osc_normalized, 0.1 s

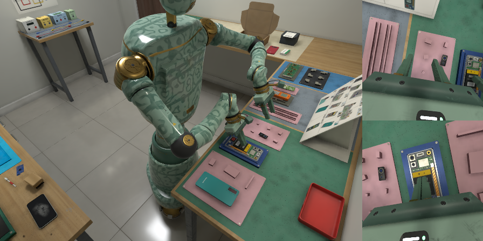R 441 5 36, 49 0 -87, 0 -100 0, 0. L 474 210 80, 50 -2 -86, -4 -100 0, 50. Base. Camera 629 -642 752, -48 57 -67, 79 61 -4

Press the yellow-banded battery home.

[-0.001, -0.001, -0.004, 0.000, 0.000, 0.000, 1.00, 0.000, 0.000, 0.000, 0.000, 0.000, 0.000, 0.10, 0.000, 0.000, 0.000]
